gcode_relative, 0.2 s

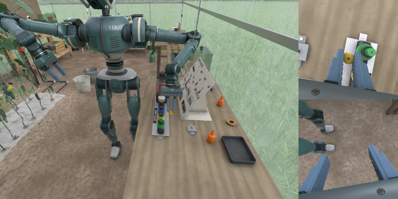R 381 -173 303, -6 43 -90, 99 16 1, 66. L 432 407 149, 44 0 -90, -2 -100 -1, 16. Base. Camera 1075 345 648, -82 -7 -56, -7 100 -1

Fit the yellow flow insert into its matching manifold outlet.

T2 G91 G1 X-30.9 Y-17.1 Z-4.8 A0.2 B0.4 C-13.2 S7.7
